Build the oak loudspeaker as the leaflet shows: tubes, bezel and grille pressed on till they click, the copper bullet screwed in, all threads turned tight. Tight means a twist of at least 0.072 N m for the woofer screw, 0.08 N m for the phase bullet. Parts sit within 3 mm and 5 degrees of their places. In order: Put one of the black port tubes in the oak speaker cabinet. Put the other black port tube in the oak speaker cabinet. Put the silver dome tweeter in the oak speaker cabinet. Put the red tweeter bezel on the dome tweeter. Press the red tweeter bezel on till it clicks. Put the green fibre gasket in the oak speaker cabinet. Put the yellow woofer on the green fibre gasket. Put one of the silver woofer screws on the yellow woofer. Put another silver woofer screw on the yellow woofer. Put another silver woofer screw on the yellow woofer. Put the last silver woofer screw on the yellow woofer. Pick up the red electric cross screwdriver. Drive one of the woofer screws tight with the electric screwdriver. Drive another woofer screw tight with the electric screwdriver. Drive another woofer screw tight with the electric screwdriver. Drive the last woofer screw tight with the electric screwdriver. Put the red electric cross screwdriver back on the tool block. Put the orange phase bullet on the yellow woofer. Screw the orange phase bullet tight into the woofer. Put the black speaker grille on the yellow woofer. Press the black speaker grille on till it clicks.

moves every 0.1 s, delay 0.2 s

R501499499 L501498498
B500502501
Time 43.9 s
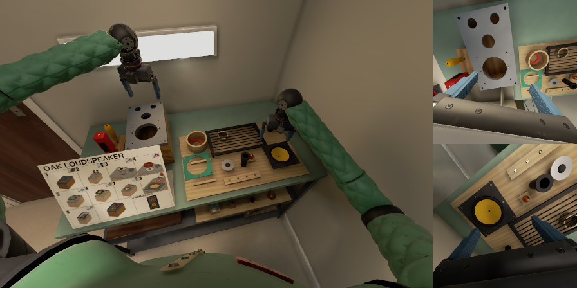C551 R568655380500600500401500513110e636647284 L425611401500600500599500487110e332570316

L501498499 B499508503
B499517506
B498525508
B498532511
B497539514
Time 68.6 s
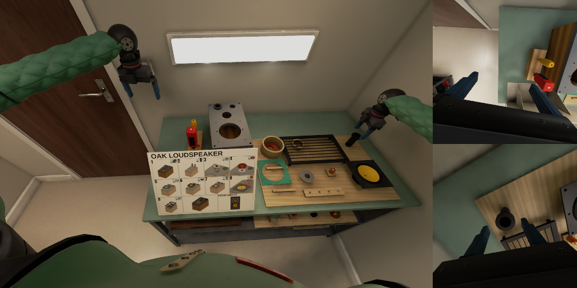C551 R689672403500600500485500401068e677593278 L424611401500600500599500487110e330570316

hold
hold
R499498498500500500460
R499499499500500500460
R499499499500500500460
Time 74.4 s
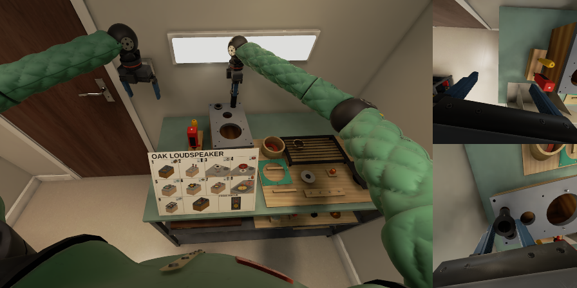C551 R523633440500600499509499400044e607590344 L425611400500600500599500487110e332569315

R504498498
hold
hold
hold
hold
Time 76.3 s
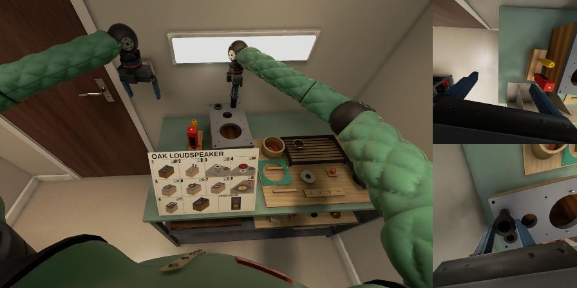C551 R523637439500600500509500400044e607592343 L425611400500600500599500487110e332569315

hold
hold
R501510498
R501521498
R501530498
R501529499
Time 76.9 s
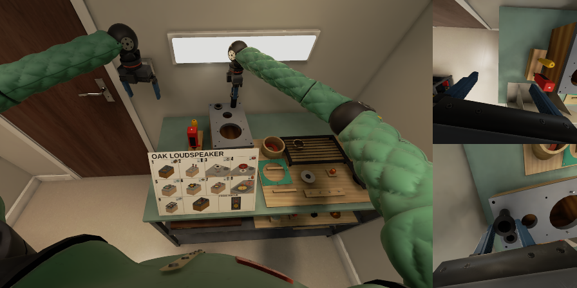C551 R523640439500600500510500401044e607595343 L425611400500600500599500487110e332569315

R501525499
R501519498
R501513498
R501511499e490503502
R502509499
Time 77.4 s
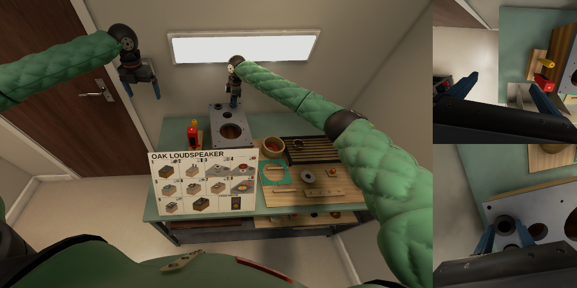C551 R523654439500600499510499401044e605600341 L425611400500600500599500487110e332569315

R502513499
R502515499
R502515499
R502511499
R502506499
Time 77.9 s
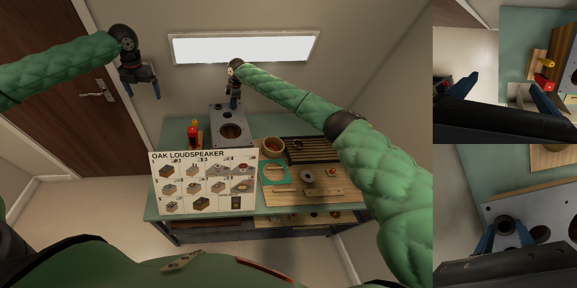C551 R523655441500600500510500401044e605600343 L425611401500600500599500487110e332570317

R502501499
R502496499
R502495498
hold
hold
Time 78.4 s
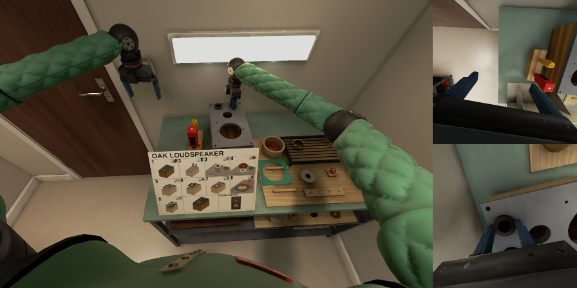C551 R523654440500600500510500401044e605600341 L425611401500600500599500487110e332570316

R501497497500500500500
hold
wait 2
R501497497500500500514
hold
hold
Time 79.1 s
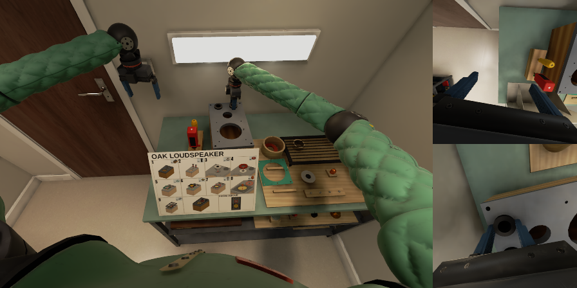C551 R523654439500600500510500401044e606600341 L425611400500600500599500487110e332569315

hold
hold
hold
hold
hold
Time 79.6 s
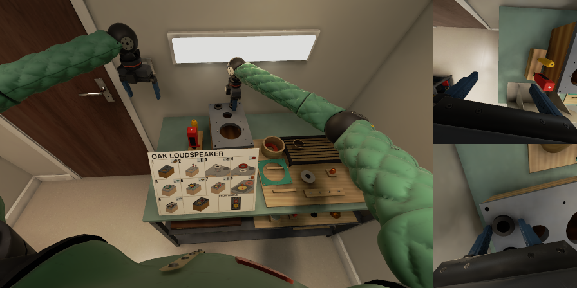C551 R523654439500600500510500401058e606600341 L425611400500600500599500487110e332569315

hold
R500498499
hold
hold
hold
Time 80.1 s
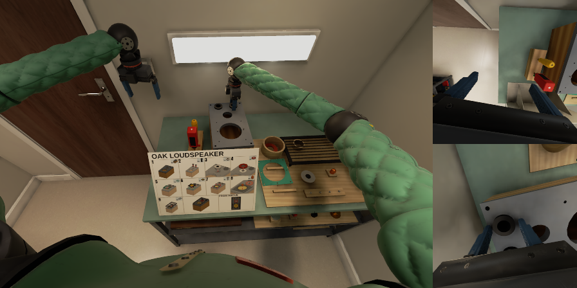C551 R523654439500600500510500401058e605600341 L425611400500600500599500487110e332569315

R503487497
R508476494
R520477482500501501500
R531487468500502501500
R540496460499503500500
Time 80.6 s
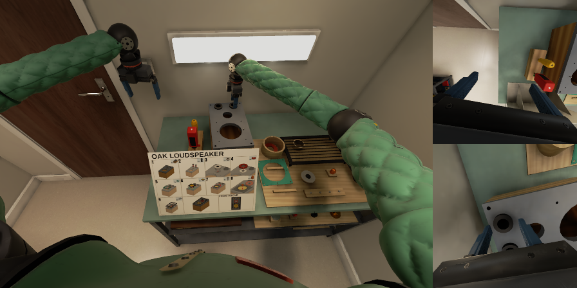C551 R527647436500600500510500400058e611598340 L425611400500600500599500487110e332569315

R541500459499503500500
R540506459499504500500
R541508458500504500528e540507471
R540509458500503500500
R539509460499503500500
